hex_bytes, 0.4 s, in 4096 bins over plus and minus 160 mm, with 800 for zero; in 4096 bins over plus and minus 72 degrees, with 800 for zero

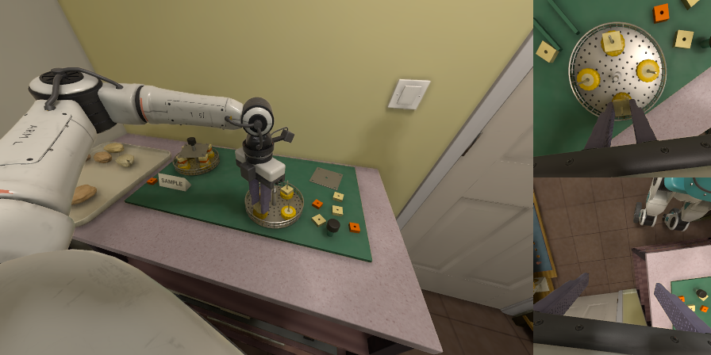R 428 169 39, 0 100 0, -85 0 52, 128. L -18 386 351, 0 100 1, 69 1 -72, 29. Base. Head 32 39. Camera 432, 0 63 78, 100 0 0

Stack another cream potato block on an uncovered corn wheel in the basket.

800800800800800800000801800856800800800CDC800800800800800
